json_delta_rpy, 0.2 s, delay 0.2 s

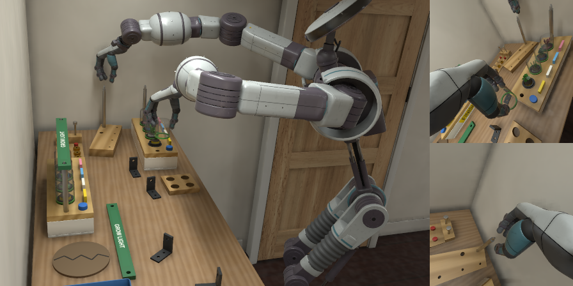R 1018 -276 1136, 0 0 -100, 91 -42 0, 30, tips 21 33 153, 34 83 154, 9 83 154. L 685 39 1080, -1 1 -100, -99 16 1, 49, tips 21 -23 153, 34 -92 155, 9 -92 155. Base. Camera 327 1684 1732, 8 -92 -39, -99 -13 9

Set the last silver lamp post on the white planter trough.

{"right": {"position": {"x": 1.9, "y": 0.4, "z": 0.0}, "rotation": {"roll": 0.5, "pitch": -0.2, "yaw": 0.8}}, "left": {"position": {"x": 16.7, "y": -31.5, "z": -5.3}, "rotation": {"roll": -0.4, "pitch": 0.2, "yaw": 0.7}, "grip": 0.29}}
